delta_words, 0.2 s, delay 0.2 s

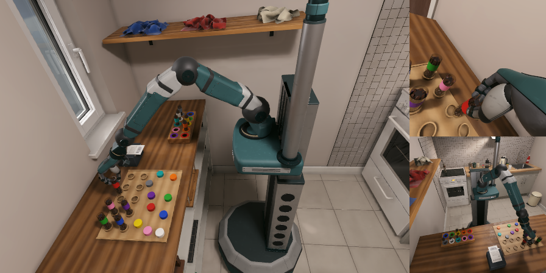R -478 731 651, -1 100 0, -98 -1 -20, 20, tips 15 29 124, 21 64 125, 4 65 125. Base. Camera 870, -6 62 78, 100 10 0

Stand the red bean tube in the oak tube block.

R right 48 up 25 away 73 cw 6 close 15t502516495i499488496m500495498 B500500500
